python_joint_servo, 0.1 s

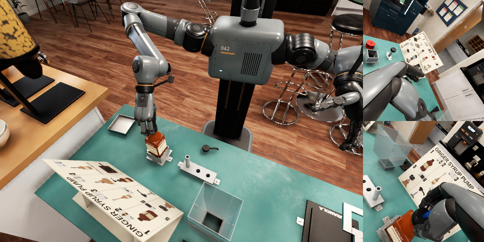R joints 83 107 -83 139 73 -51 51, 509 -260 970, -1 -1 -100, 98 18 -1, 34, tips 16 21 123, 26 70 125, 6 72 124, -13 41 57. L joints -12 68 45 137 -115 69 -54, 480 274 1128, 75 -61 -26, -53 -78 32, 96, tips 17 13 122, 29 -106 124, 6 -107 125, -18 -107 121. Torso joints 561. Base. Camera 886 31 1523, -60 -26 -76, -33 94 -6
right.servo_j([1.445, 1.860, -1.444, 2.430, 1.266, -0.885, 0.893])
right.gripper.move(0.034)
right.move_thumb(0.016, 0.021, 0.123)
right.move_index(0.026, 0.070, 0.125)
right.move_middle(0.006, 0.072, 0.124)
right.move_ring(-0.013, 0.041, 0.057)
left.servo_j([-0.215, 1.195, 0.779, 2.399, -2.013, 1.196, -0.943])
left.gripper.move(0.096)
left.move_thumb(0.017, 0.013, 0.122)
left.move_index(0.029, -0.106, 0.124)
left.move_middle(0.006, -0.107, 0.125)
left.move_ring(-0.018, -0.107, 0.121)
torso.move(0.561)
base.move(0.000, 0.000, 0.000)

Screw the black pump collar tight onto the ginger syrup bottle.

right.servo_j([1.528, 1.756, -1.529, 2.465, 1.064, -1.186, 1.457])
right.gripper.move(0.019)
right.move_thumb(0.019, 0.034, 0.121)
right.move_index(0.025, 0.065, 0.123)
right.move_middle(0.006, 0.066, 0.123)
right.move_ring(-0.013, 0.043, 0.056)
left.servo_j([-0.215, 1.195, 0.779, 2.398, -2.012, 1.196, -0.944])
